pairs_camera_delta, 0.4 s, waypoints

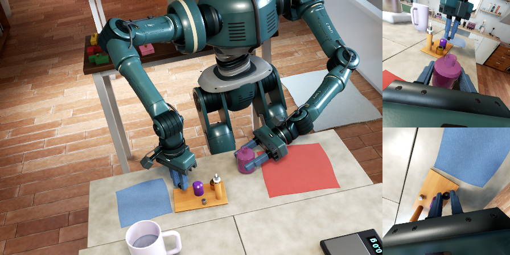R -30 158 1226, 14 79 59, -76 -30 58, 19. L 155 97 1284, -84 54 -9, -40 -51 76, 54. Base. Camera 904, -13 -79 -60

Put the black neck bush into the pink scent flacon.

R: position x=+28 y=-67 z=-30 rotation rx=-2.5 ry=-13.5 rz=-10.3 grip=-19 | L: position x=+0 y=+0 z=+0 rotation rx=+0.0 ry=+0.0 rz=+0.0 grip=-10 | base forward=+0 left=+0 turn_left=+0.0
